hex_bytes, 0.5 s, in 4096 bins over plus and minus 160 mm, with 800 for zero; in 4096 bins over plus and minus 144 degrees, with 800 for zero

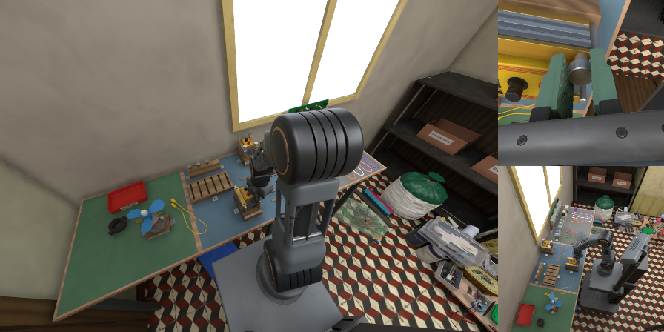R 41 611 379, 0 100 0, 71 0 -70, 20. Base. Camera 763, 0 75 67, 100 0 0

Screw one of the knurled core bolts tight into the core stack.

800800800801802B8DFF9800800800
